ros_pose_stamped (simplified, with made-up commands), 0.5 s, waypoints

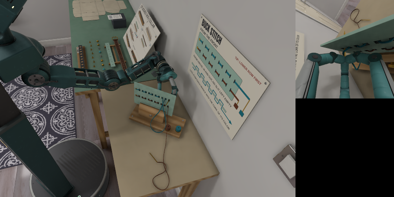R 420 -487 174, -52 -66 -54, 25 49 -84, 0, tips 0 -7 137, 8 4 137, -7 4 137. Base. Camera -194 -753 889, 56 37 -74, 59 -81 4
pose: {position: {x: 0.4205, y: -0.4874, z: 0.1739}, orientation: {x: -0.242, y: -0.843, z: 0.445, w: 0.182}}
gripper: {position: 0.0000}
thumb: {thumb_x: 0.0000, thumb_y: -0.0073, thumb_z: 0.1370}
index: {index_x: 0.0075, index_y: 0.0043, index_z: 0.1370}
middle: {middle_x: -0.0066, middle_y: 0.0038, middle_z: 0.1366}
base: {forward: 0.0000, left: 0.0000, turn_left: 0.000}

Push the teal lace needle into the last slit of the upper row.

pose: {position: {x: 0.4139, y: -0.4881, z: 0.1845}, orientation: {x: -0.242, y: -0.843, z: 0.445, w: 0.183}}
thumb: {thumb_x: 0.0000, thumb_y: -0.0040, thumb_z: 0.1350}
index: {index_x: 0.0025, index_y: 0.0013, index_z: 0.1330}
middle: {middle_x: -0.0026, middle_y: 0.0008, middle_z: 0.1336}
base: {forward: 0.0001, left: 0.0000, turn_left: 0.000}
